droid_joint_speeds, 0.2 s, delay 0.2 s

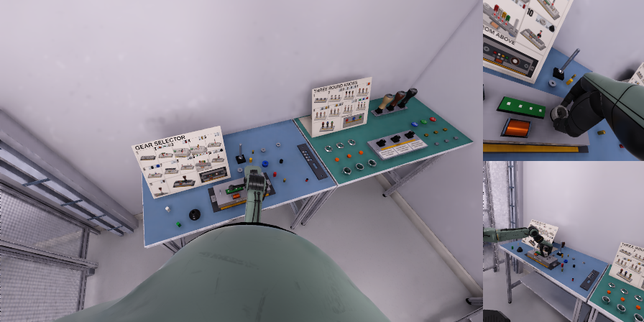R joints 1 2 93 4 -56 -6, 600 23 917, 3 0 -100, 100 7 3, 16, tips 20 32 149, 20 80 150, 8 54 76, -14 51 67. Torso joints 843. Base. Camera 102 8 1813, 58 6 -81, 11 -99 0

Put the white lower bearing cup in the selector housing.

[0.00, 0.00, 0.01, 0.00, -0.01, 0.00, 1.00, 0.000, 0.000, 0.000, 0.000, 0.000, 0.000, 0.000, 0.000, 0.000, 0.000, 0.000, 0.000, 0.000, 0.000, 0.000, 0.00]
